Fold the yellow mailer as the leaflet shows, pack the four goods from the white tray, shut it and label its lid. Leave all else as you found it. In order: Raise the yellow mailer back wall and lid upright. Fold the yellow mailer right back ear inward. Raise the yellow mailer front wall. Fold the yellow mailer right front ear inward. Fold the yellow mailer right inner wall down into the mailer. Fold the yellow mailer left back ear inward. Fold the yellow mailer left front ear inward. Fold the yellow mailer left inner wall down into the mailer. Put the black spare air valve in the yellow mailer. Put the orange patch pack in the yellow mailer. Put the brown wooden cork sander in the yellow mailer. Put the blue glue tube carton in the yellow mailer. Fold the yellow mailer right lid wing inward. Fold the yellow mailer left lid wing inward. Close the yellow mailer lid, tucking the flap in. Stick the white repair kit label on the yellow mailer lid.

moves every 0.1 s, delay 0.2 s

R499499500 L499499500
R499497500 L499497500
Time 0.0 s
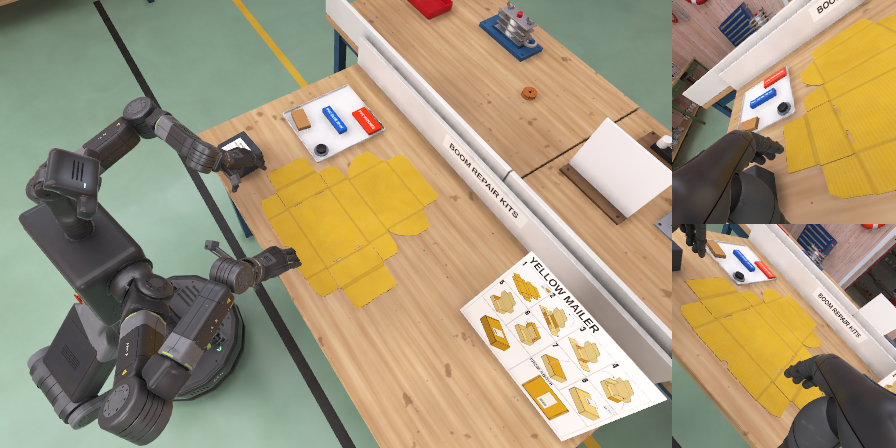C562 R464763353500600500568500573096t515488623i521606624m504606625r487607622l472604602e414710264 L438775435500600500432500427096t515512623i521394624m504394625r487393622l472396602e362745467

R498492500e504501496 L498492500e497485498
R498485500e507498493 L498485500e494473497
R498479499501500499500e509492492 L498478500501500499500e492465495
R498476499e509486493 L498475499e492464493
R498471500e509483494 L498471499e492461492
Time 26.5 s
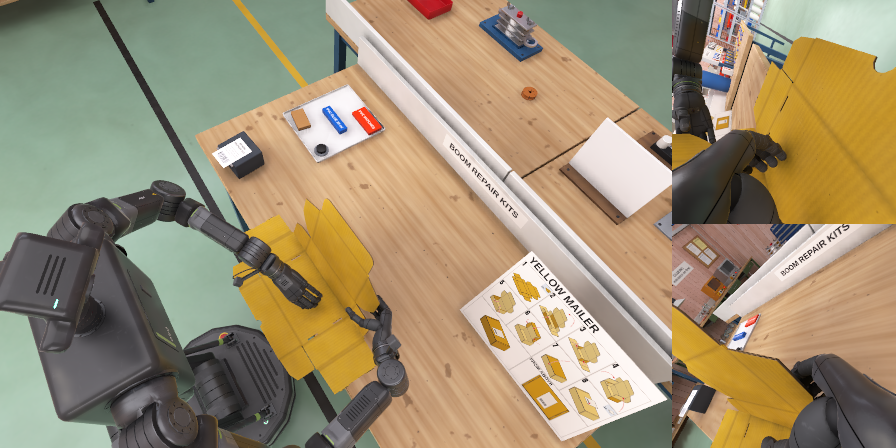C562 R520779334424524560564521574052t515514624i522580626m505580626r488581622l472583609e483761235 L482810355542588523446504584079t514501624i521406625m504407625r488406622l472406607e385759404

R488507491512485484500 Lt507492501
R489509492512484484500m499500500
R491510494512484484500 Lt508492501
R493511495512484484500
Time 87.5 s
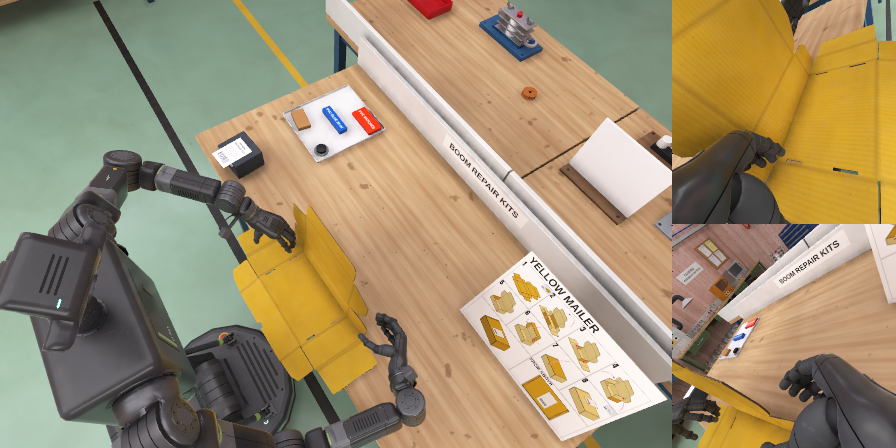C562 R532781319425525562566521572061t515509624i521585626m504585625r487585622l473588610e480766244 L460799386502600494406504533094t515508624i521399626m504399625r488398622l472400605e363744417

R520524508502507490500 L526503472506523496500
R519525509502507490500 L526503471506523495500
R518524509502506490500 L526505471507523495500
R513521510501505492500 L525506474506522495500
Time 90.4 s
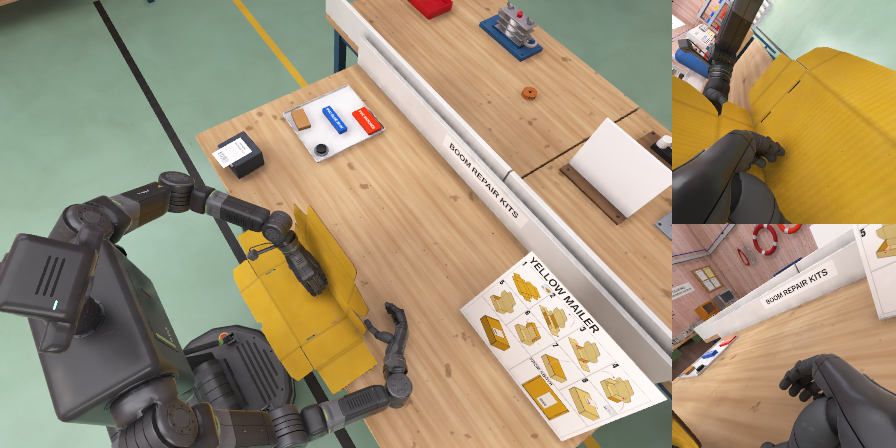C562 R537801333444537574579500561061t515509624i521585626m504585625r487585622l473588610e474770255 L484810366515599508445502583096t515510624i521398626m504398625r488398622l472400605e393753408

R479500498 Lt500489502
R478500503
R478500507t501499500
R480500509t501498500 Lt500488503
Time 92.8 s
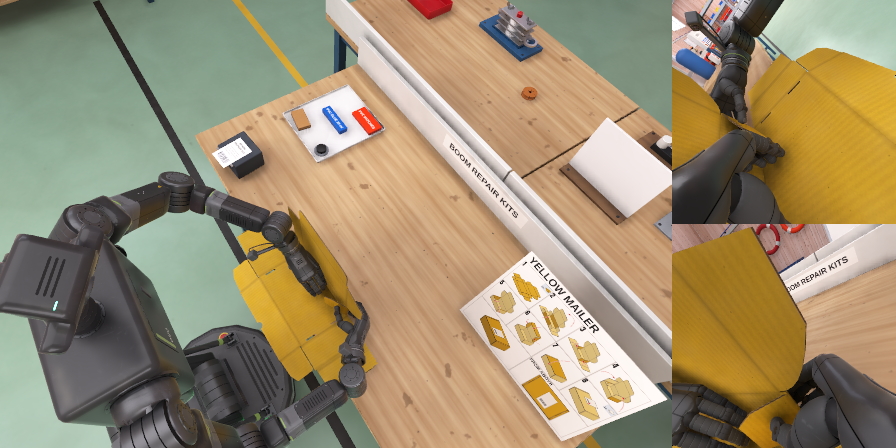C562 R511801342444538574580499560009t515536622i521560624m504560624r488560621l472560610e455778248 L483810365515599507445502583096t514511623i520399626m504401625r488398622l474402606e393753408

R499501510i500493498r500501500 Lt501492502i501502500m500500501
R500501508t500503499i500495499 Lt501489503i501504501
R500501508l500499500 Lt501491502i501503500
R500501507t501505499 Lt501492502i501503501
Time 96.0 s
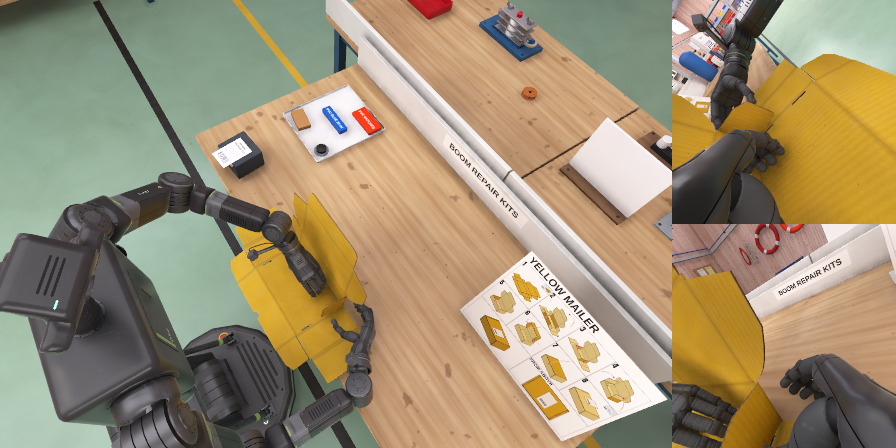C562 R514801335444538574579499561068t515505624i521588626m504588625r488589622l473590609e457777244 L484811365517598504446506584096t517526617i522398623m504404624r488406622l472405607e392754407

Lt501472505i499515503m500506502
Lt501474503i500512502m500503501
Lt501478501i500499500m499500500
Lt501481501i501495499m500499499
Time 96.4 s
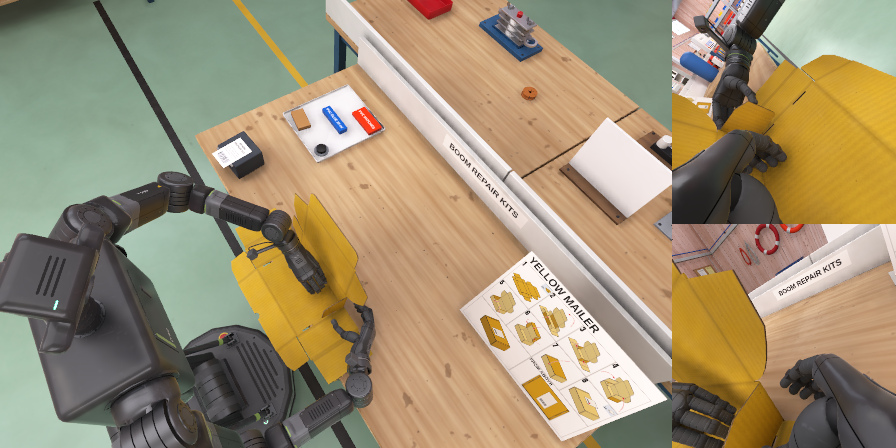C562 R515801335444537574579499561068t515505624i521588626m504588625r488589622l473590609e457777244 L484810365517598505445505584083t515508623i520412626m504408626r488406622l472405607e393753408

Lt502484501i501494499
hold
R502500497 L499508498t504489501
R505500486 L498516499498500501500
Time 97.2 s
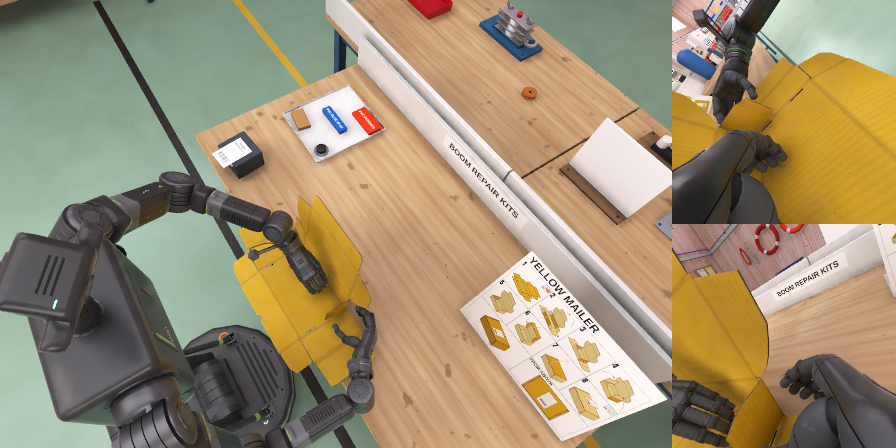C562 R516801327444538573579499561068t515505624i521588626m504588625r488589622l473590609e459776239 L484810365515599507445502583077t512499624i521407625m504407625r488406622l472405607e394753407

R495483475492498484500 L496507502
R486479479490498480500 L492501503t508489502
R481478483490498478500 L487497505
R476479486491497477500 L480498506t508494501
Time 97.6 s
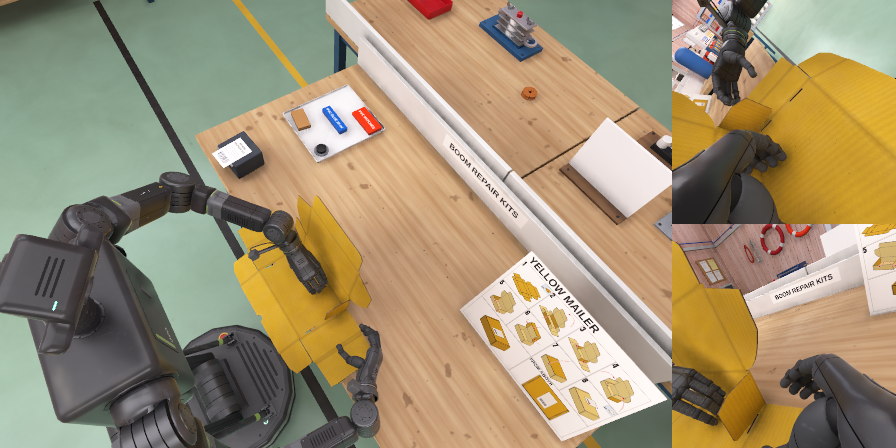C562 R517796315450552569577491563068t515505624i521588625m504588625r488589622l473590609e455773227 L484810366514599508445501584075t513496625i521406625m504407625r488406622l472405607e393752408

R471482489492496477500 L477501508498499499500t506499500
R466486493495495477500 L482507507t503504500
R461491499498494477500 L490512504t502507500
R456495504501492477500 L495517503t502511500
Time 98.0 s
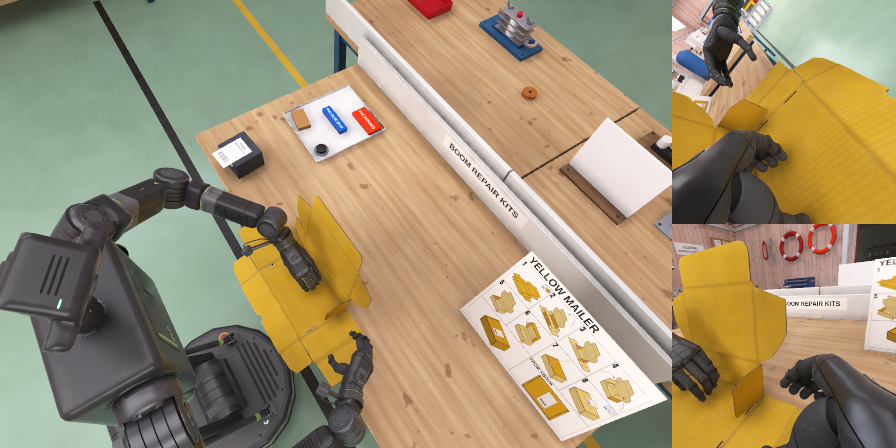C562 R508790309467573560569476568068t515505624i521588626m504588625r488589622l473590609e446771216 L477809368515599506445503583065t518487626i521407625m504407625r488406622l472405607e386752411

R451500509503491478500 L496522503t503513499
R447504514504490479500 L496525504t503515499
R445506518505489479500 L495527505t503516499
R445507519506489478500e457493497 Lt503516499
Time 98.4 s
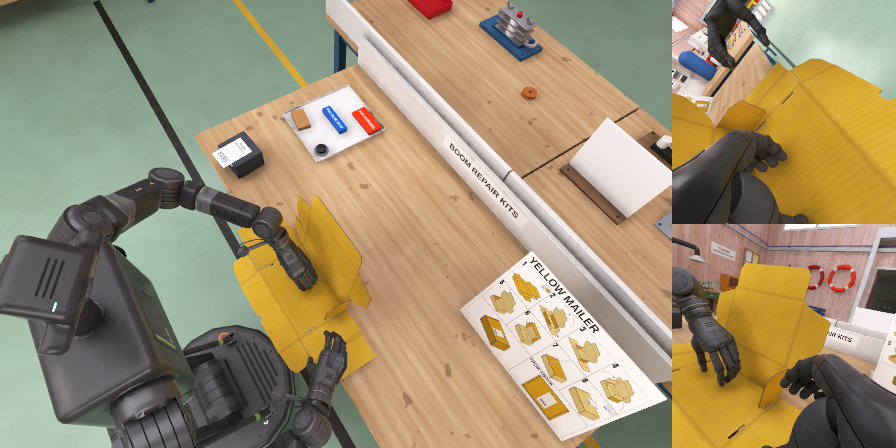C562 R490788309485579559550454573068t515505624i521588625m504588625r488589622l473590609e429769211 L477809367516599507445503583068t516490625i521407625m504407625r488406622l472405607e387752410

R445509519507489479500e458492499 Lt503517499
R449514518507490481500e461492502 Lt504518499
R456519517507491484500e466494507 Lt503519499
R466528515508493487500 Lt503521498
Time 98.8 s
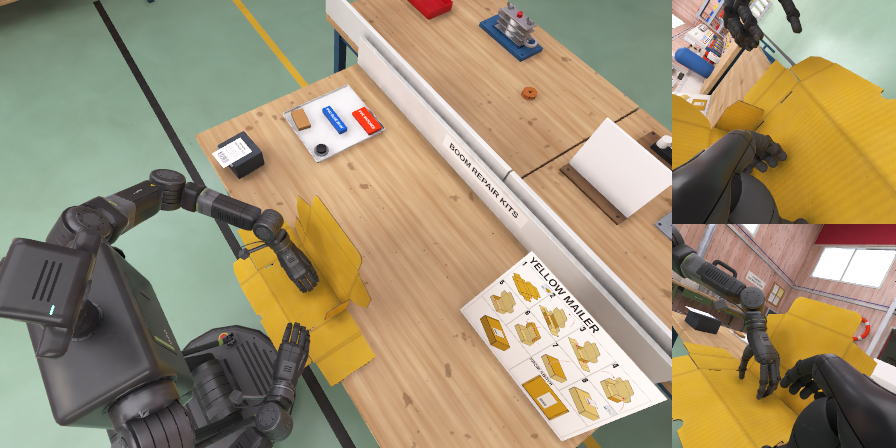C562 R468791315499576566523436574068t515505624i521588625m504588625r488589622l473590609e413766210 L478810367515599508444501583070t515492624i521407625m504407625r488406622l472405607e388752410

R474534513508495490500 L493526509
R482540512509497494500e487506519 Lt504522497
R488544511509499497500e502509515 Lt503522496
R495544510508500498500e512511513 Lt503523496
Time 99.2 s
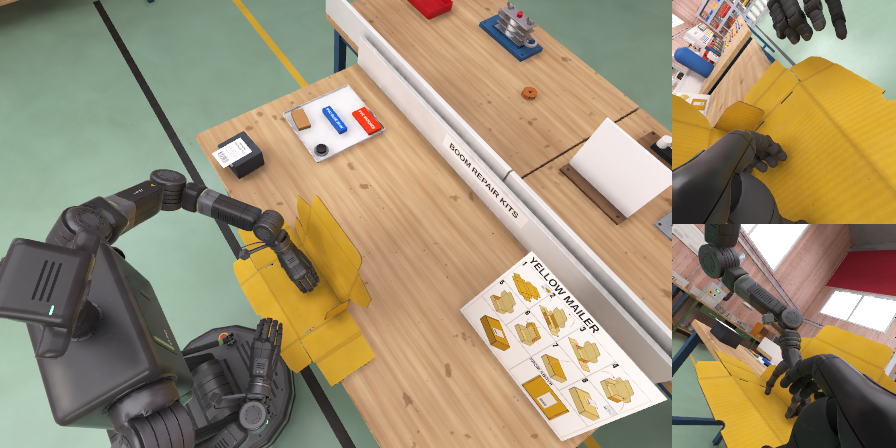C562 R456801319505568573507427568068t515505624i521588625m504588625r488589622l473590609e405767215 L478809366515599509444501583072t515494625i521407625m504407625r488406622l472405607e388752410

R499538511507500499500e516512514
R507523513504500499500e519511510 Lt503523496
R515509515502500500500e519509507
R521499516
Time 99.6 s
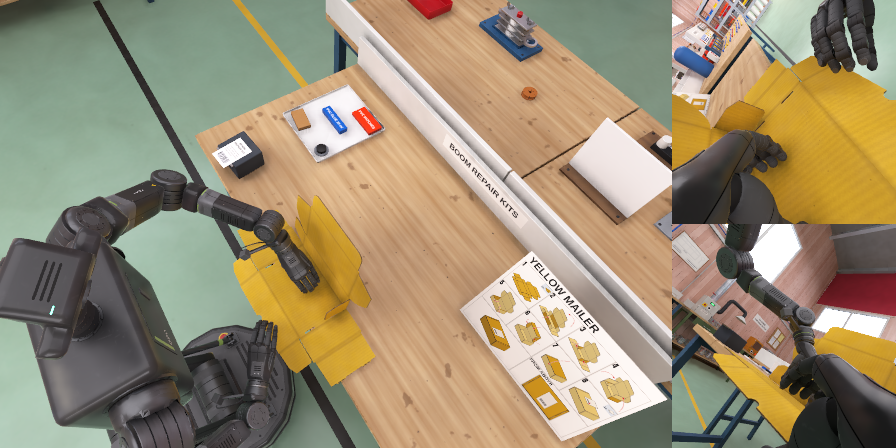C562 R453818324506558581505418558068t515505624i521588625m504588625r488589622l473590609e410772223 L478809366514599509444501583073t516495624i521407625m504407625r488406622l472405607e388752410

R521496515
R514496510
hold
Lt503522495
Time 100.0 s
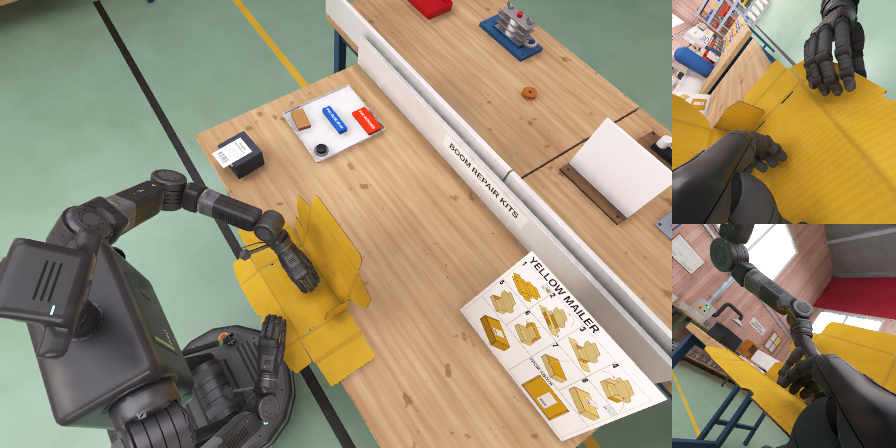C562 R460818329506557582505418557068t515505624i521588625m504588625r488589622l473590609e416775226 L478809366514599509444501583073t516495624i521407625m504407625r488406622l472405607e388752410

Lt503521495
Lt503519496
Lt505505498i500504501
R501500501 Li500506501
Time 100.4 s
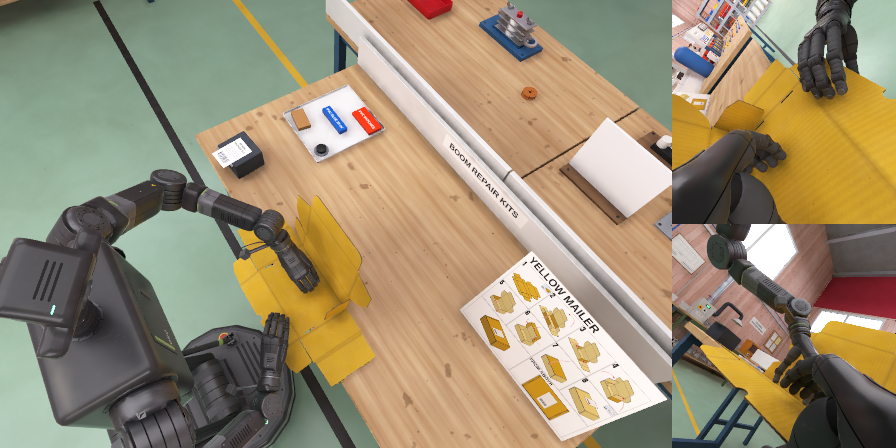C562 R460818329506557582504418557068t515505624i521588625m504588625r488589622l473590609e416775226 L478810367515599507444503583089t515509621i521403625m504407625r488406622l472405607e387752410

Li500507501
L501500501500500500500t504499501i500509502
hold
L502501501t502496502i501511502
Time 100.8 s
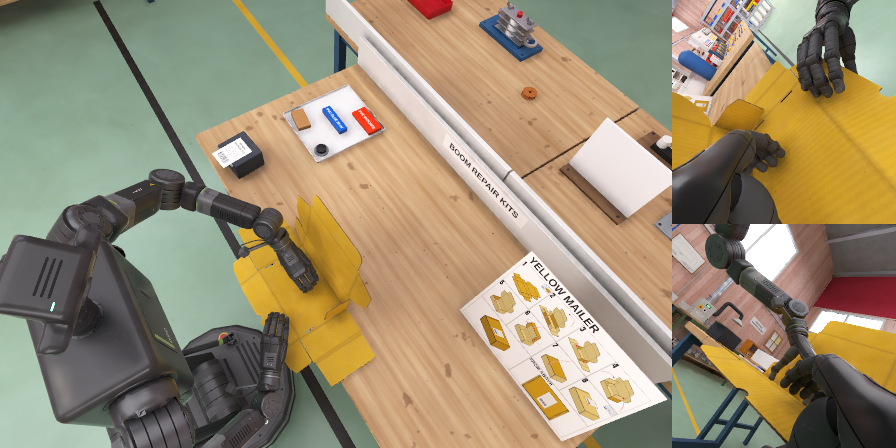C562 R460818329506557582505418557068t515505624i521588625m504588625r488589622l473590609e416775226 L477810367516599506445504583094t515513620i521401624m504406625r488406622l472405607e387752410

Lt497490503
Lt497487503i500506500
Lt496487503
L501502500t497488502i500502500
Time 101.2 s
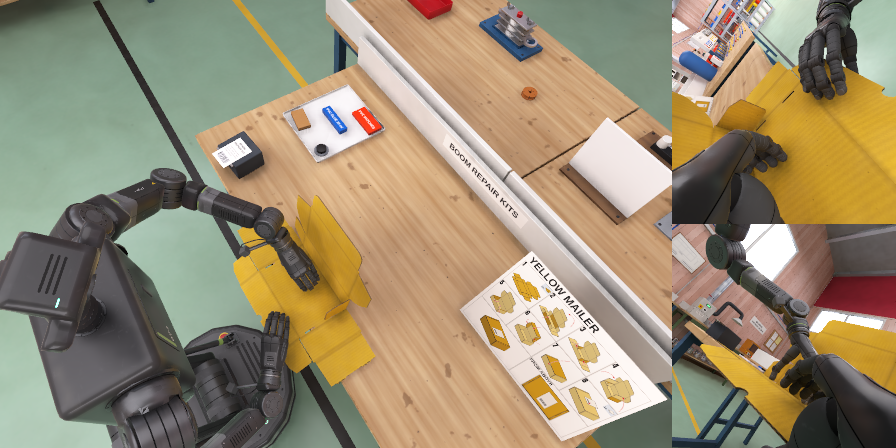C562 R460818330506557582505418557068t515505624i521588625m504588625r488589622l473590609e416775226 L478810368516599506445504583086t518509622i521409626m504407625r488406622l472405607e387752410

L501497500t498490501i500499500
L501492501t498490501
L499488504t500494501i500497500
L497489509500500500500t501502500i500496499
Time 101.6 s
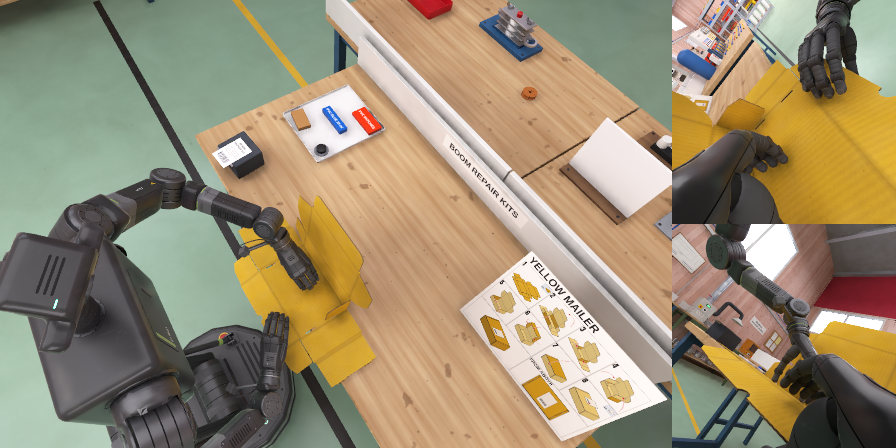C562 R460818330506557582505418557068t515505624i521588625m504588625r488589622l473590609e415775226 L477809368515599507445503583076t514500624i521412626m504407625r488406622l472405607e387752410

L494495516501500501500t501505500
L493501520i500498500
L494509515
L497514508500500501500
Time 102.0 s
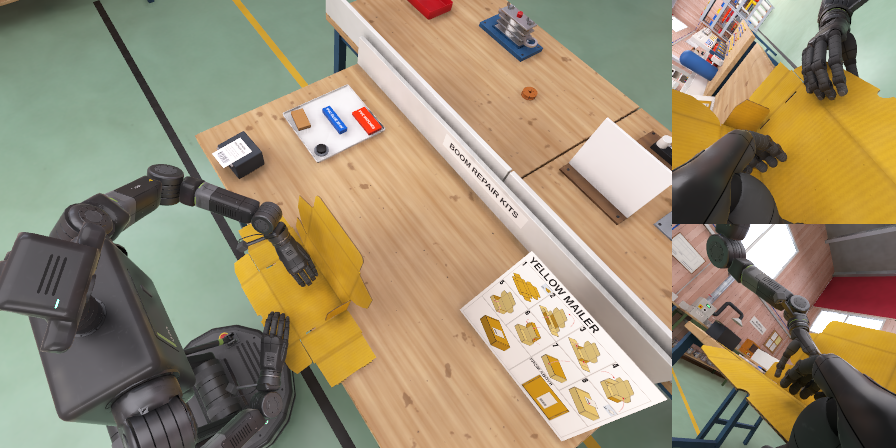C562 R460818330506557582505418557068t515505624i521588625m504588625r488589622l473590609e415775226 L476806372515599507445502583076t515498625i521407625m504407625r488406622l472405607e384750413

L499515502
L501513500
L500514501
R501500503 L499517502t501498500
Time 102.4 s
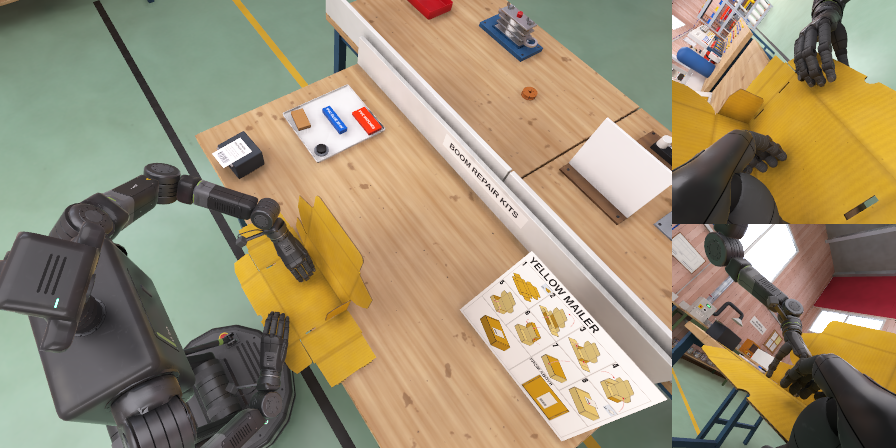C562 R460818330506557582505418557068t515505624i521588625m504588625r488589622l473590609e415775226 L475810375514599507445502583079t514501624i521407626m504407625r488406622l472405607e384750412

R501500508 L499518502t501497500
R500500513 L499519503
R499500516500501500500 L499519503t501495501i500499500
R498499515
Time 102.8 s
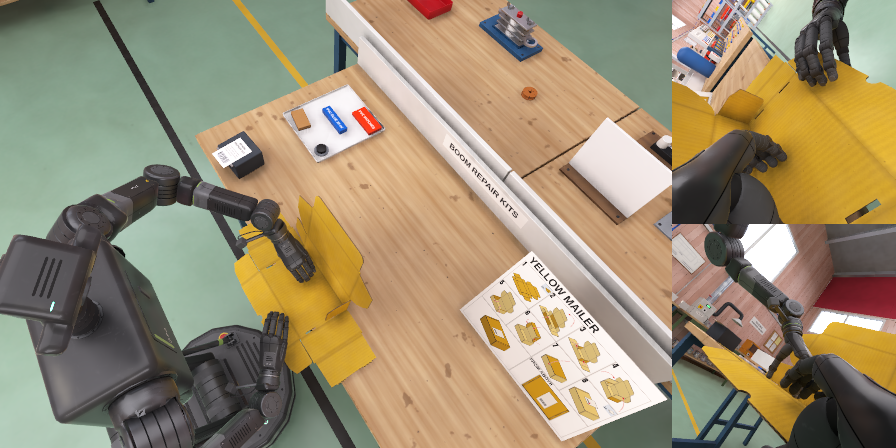C562 R460818331506557582504418557068t515505624i521588625m504588625r488589622l473590609e416775228 L475810374515599507445502583080t514503624i521408626m504407625r488406622l472405607e384751412

R499499510 Lt501494501i500499500
hold
Rt499502501 Lt502493501i499498500
hold
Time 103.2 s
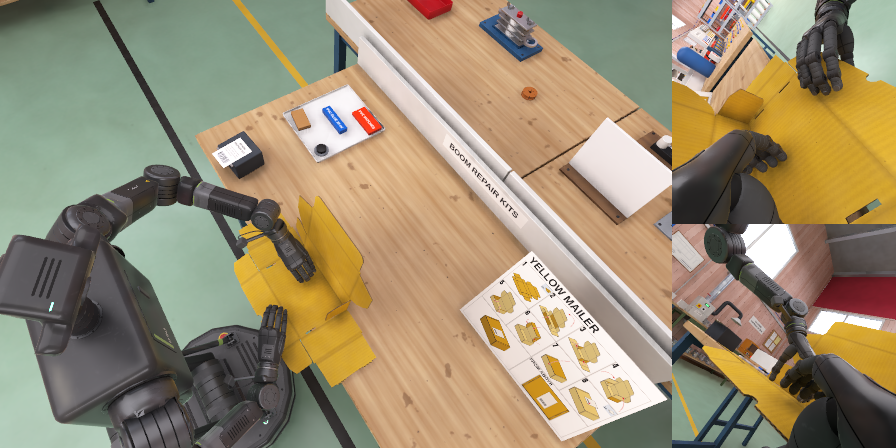C562 R458818335507557582505418557069t515504624i521588625m504588625r488589622l473590609e415776230 L475810375515599507445502583080t515502624i521407625m504407625r488406622l472405607e384751412

Lt502492501
hold
Rt500504500e492500506 Lt502491501
Rt500501500i500499500m500499500r500499500l500498501e487500510
R500495500494499501500t500499500i500495500m500495500r500495500l500493501 Lt502491502
R497489497486499502500l500494500e513491466 Lt502490502
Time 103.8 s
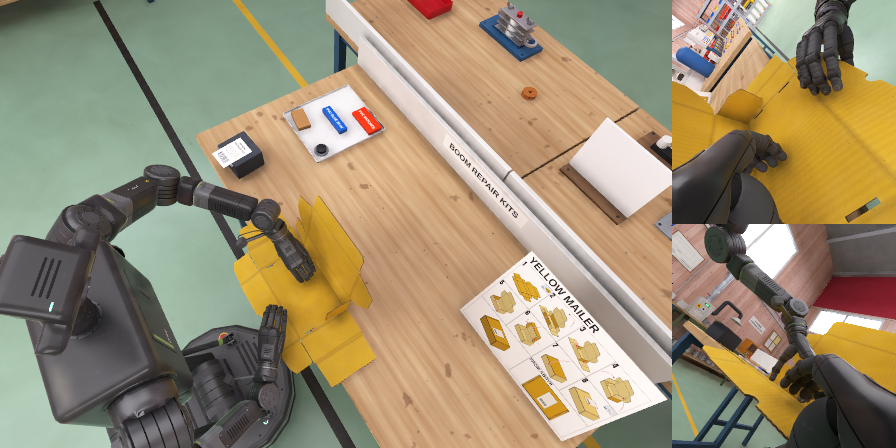C562 R458818335507557582505418557069t515504624i521588625m504588625r488589622l473590609e412776232 L475810375514599507445502583080t515502624i521407625m504407625r488406622l472405607e384751412

R496484496483498502500i500495500m500495500r500495500e529489454
R497483497485498501500t500503500i500499500m499500500r500494500l499497500e540489458
R500483501488497501500t500516500i500494500m500498499e557489464 Lt502490501
R501484501490497501500t500532497i499487498m500494498l500498500e571485469
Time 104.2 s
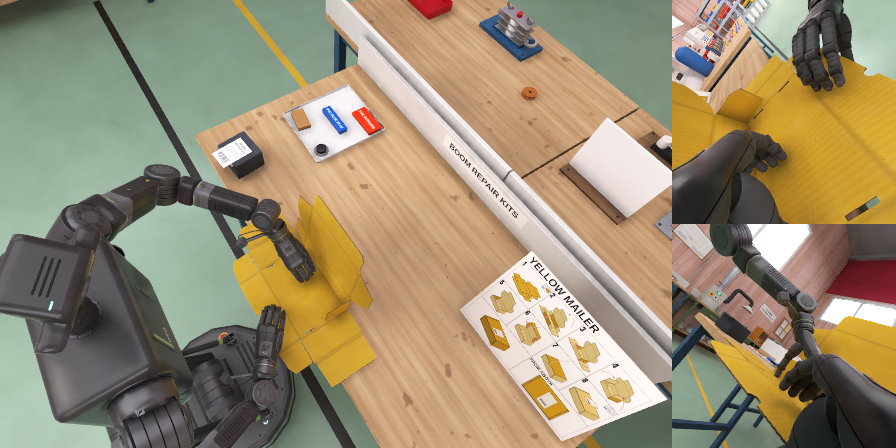C562 R456814334505570571505429570066t516502624i521583625m504583626r488583622l473584609e422773219 L475810375514599508445501583080t515501625i521406625m504407625r488406622l472405607e385750412

R503486500492497501500t502546490i499479496m500489497e559486479
R506487502494499501500t498494500i500503500m500500501r500501500l500502500e533491491 Lt502489501
R506488504495499501500t497484502e506499500
R506490504494499501500t496474503l500501500e490504504
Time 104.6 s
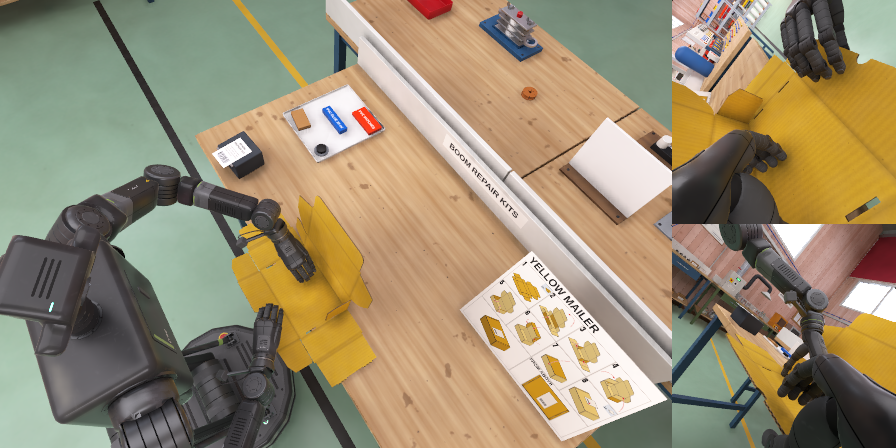C562 R456809332502579562502438579021t518534621i520566623m504575623r488579622l473581609e444768211 L475810375514599508445501583080t515501624i521407625m504407625r488406622l472405607e384750412

R506492502493499501500t496488500e485506506 Lt501488501
R507491501493499500500e488505506 Li499500500
R510487503492500500500e486508512
R516481506488503501500t497503500e483514523
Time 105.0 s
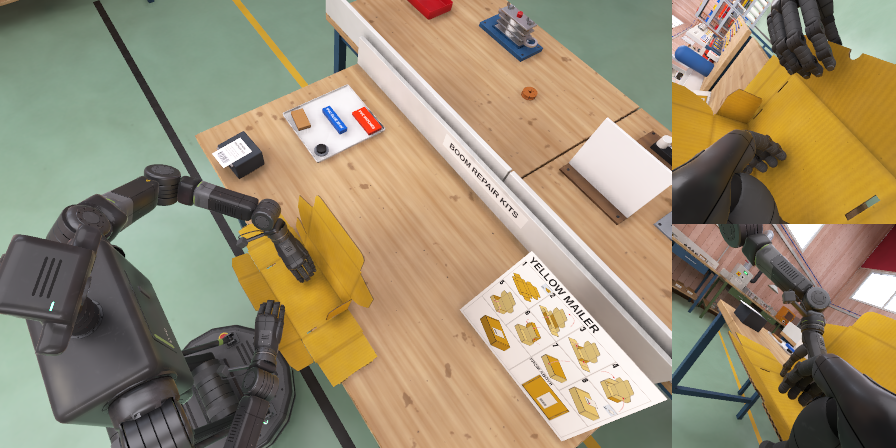C562 R457805333501583555502445583059t516506624i521580625m504580625r488580622l473583609e440770213 L475810375514599508445501583079t515500624i521406625m504407625r488406622l472405607e385750412

R522478509486507502500t497505500e480518534
R526480511487513502500t496508500 Li501501500
R527485512490517502500t496509500 Lt501489500
R528489512493519501500t496509500e484511537 Li502502501
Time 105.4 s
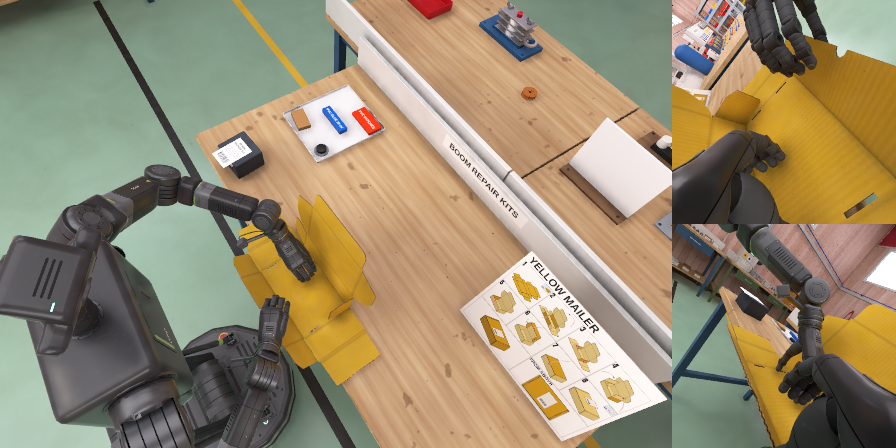C562 R463799335503591542508458590060t516505624i521580625m504581625r488580622l473583609e433776225 L475810375514599509444500583079t515500624i519405625m504407625r488406622l472405607e385750412

R528493512495519501500t496509499e497508529 Li502503501
R530496513497519501500t496509499e505506524 Li503504501
R531502514499519500500e507504521 Li503505501
R532507515500519499500t495507499e507503518 Lt500490501
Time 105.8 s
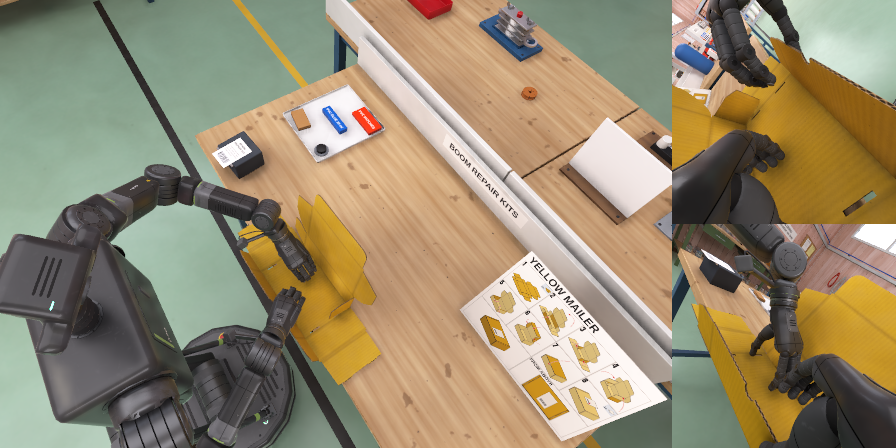C562 R473795339511594532532466588055t516510624i521580625m504581625r488580622l473583609e429780238 L475810375514599509444501583079t516499624i519404625m504407625r488406622l472405607e385750412

R528513513501516498500t495507499e506502513 Li503506501
R521515510501512498500t494506499e505501507
R513516506501507499500e505500500 Lt499490501i503507501
R508516503t495505500e506500495 Lt499489502
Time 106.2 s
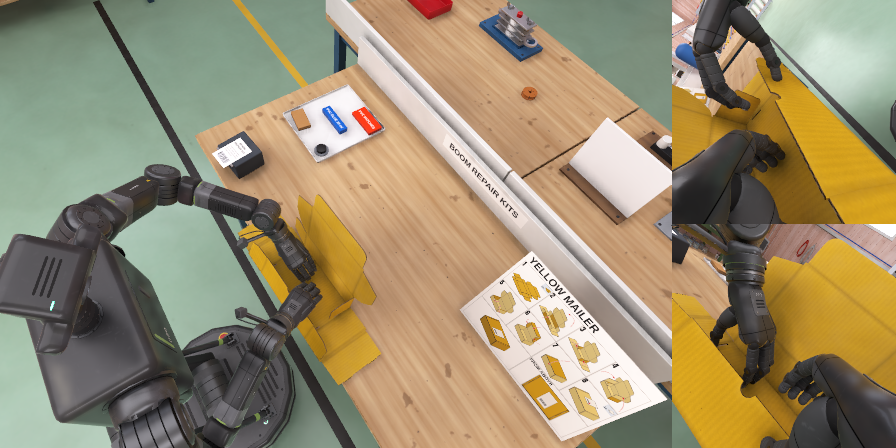C562 R484797344519594529552465578051t516514624i521580625m504581625r488580622l473583609e432781244 L475810375514599509444501583079t516500624i520404625m504407625r488406622l472405607e385750412

R504515501e505500493 Li504507501
Li504507501
Rt497503501
Rt498502501 Li503507501
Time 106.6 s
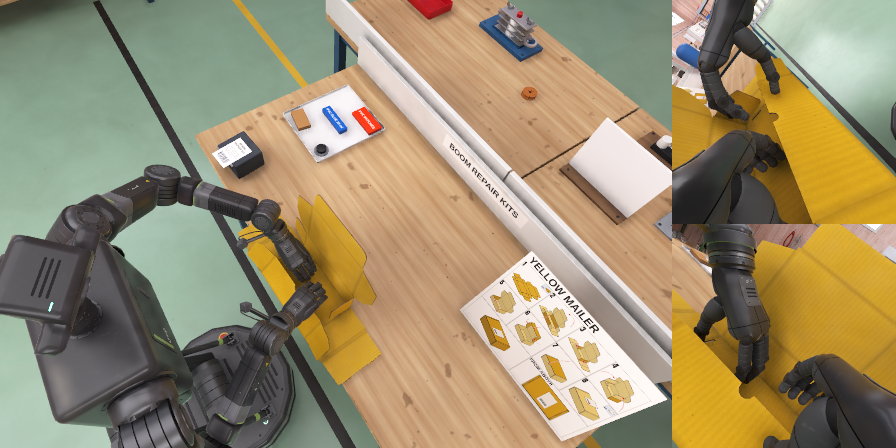C562 R486799345521593529556464575049t513516624i521580625m504581625r488580622l473583609e434781243 L475810375514599509444501583078t515500625i521406625m504407625r488406622l472405607e385751412

Rt498501501
Rt499501500
Rt499500500
Li501506501
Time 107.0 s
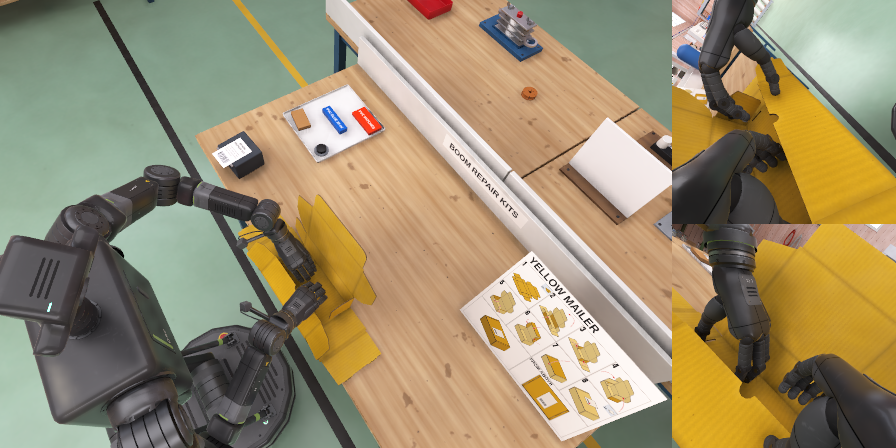C562 R486799345521593529556465575050t514515624i521580625m504581625r488580622l473583609e434781244 L475810375515599508444501583078t515500625i522407625m504407625r488406622l472405607e385751412

Rt499500500
Rt500500501
Rt500499501 Lt500489500i501505501
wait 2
Rt500499500 Li501505501
Lt501489501
Rt501498500 Li500505501
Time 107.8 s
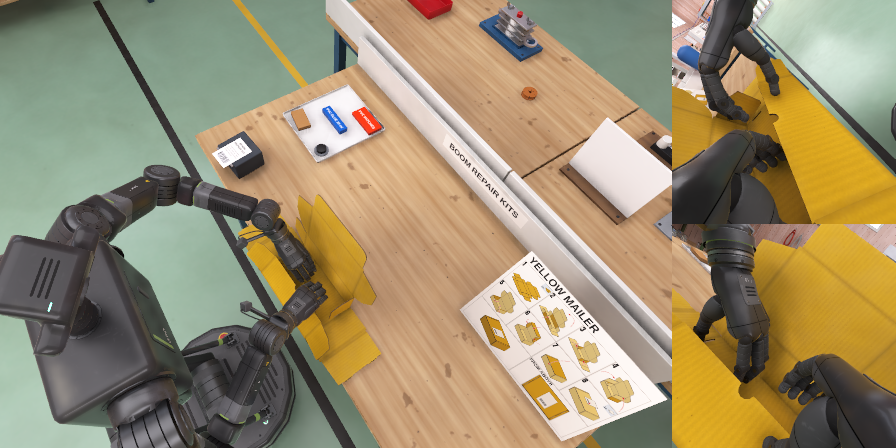C562 R486799345521593529556464575051t514514624i521580625m504581625r488580622l473583609e434781244 L475810375515599508444502583078t515500624i522407626m504407625r488406622l472405607e385751412

Rt501498501
hold
hold
Rt501498501
Lt501488501
hold
Rt501497501
hold
hold
Rt502497500
Lt502488502i500504500
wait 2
Rt501497501
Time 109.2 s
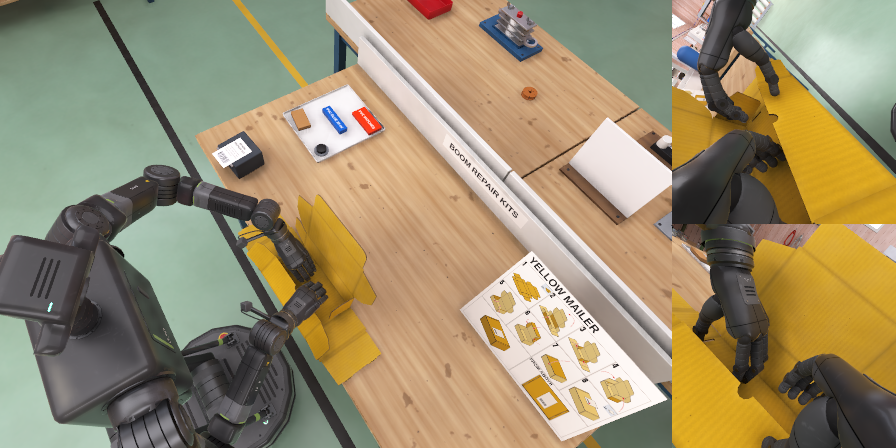C562 R486799345521593529556464575051t515514624i521580625m504581625r488580622l473583609e435781244 L475810375514599508444501583078t514500625i521407625m504407625r488406622l472405607e385751412

Rt501496501
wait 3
Lt503488501
Rt501496500
Lt503488500
hold
Rt501496501
Rt501496501
hold
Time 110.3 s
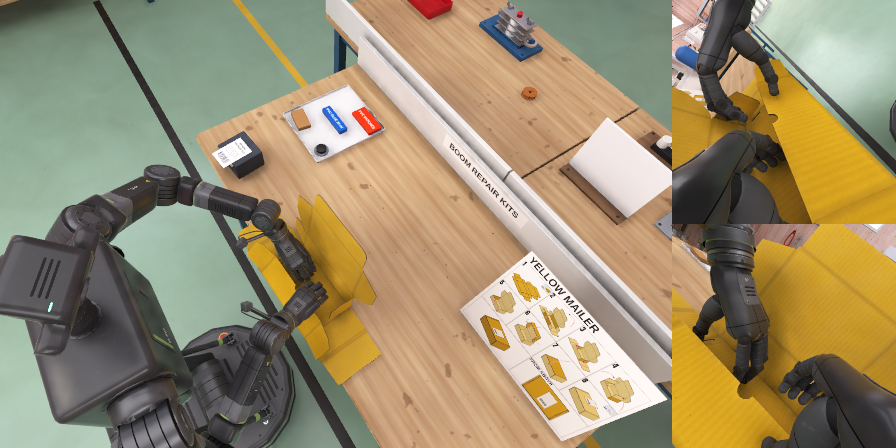C562 R486799345521593529556464575052t515513624i521580625m504581625r488580622l473583609e435781244 L475810375515599508445501583078t515500624i521407625m504407625r488406622l472405607e385751412

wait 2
Li500504501
hold
Rt501495501
Lt503489501
Rt500500501
Rt499503500
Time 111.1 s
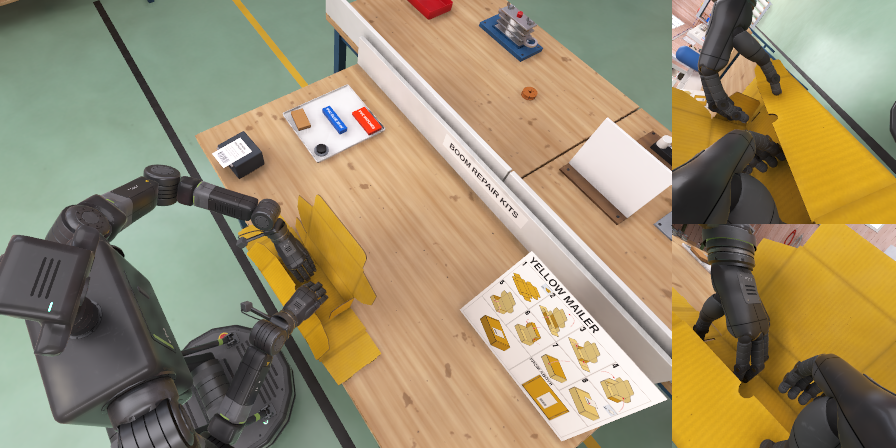C562 R486799345521594529556465575057t516509625i521580625m504581625r488580622l473583609e435781244 L475810375515599508445501583078t515499624i521406625m504407625r488406622l472405607e385751412

Rt499506500
Rt498508499 Lt503489502
Rt498509499
Rt498511499
Rt497512500
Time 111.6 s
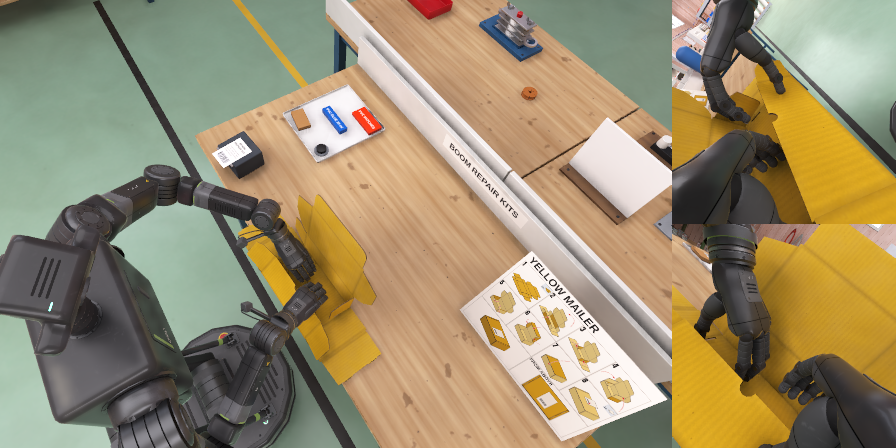C562 R486800345520594529556465575059t517506624i521580625m504581625r488580622l473583609e434781243 L475810375515599508445501583078t515500624i521407625m504407625r488406622l472405607e385751412

Rt497513500 Li501504501
Rt497514500 Lt504489501
Rt497514500
Rt497515499
Rt498515499
